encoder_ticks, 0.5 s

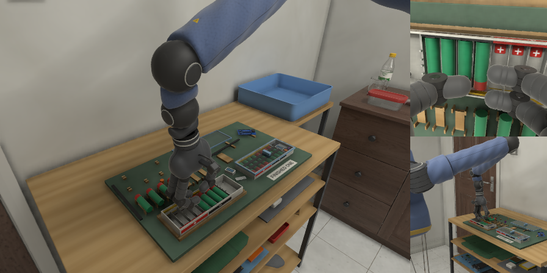R joints 110 14 -120 112 -70 10 95, 655 -33 53, -1 -17 -98, 4 98 -17, 15, tips 0 -20 159, 15 18 160, -15 18 160. Torso joints 639. Base. Camera 288 308 520, 61 -61 -50, -70 -71 1
3296,2212,678,3321,1251,2157,3134,15,0,-20,159,15,18,160,-15,18,160,639,0,0,2048

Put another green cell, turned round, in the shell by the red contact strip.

3254,2358,712,3247,1408,2168,2965,15,0,-19,159,15,18,160,-15,18,160,639,0,0,2049
